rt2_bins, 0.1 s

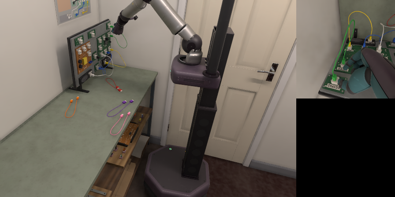R 638 -395 1212, 68 -72 -10, -8 6 -100, 13, tips 15 27 124, 15 67 126, 6 43 73, -10 41 65, -21 40 58. Base. Camera 120 1258 1667, 11 -84 -53, -98 -17 7

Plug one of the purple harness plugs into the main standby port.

0 128 128 128 128 128 128 220 128 128 128 128 128 128 128 128 128 128 128 128 128 128 128 128 128 128
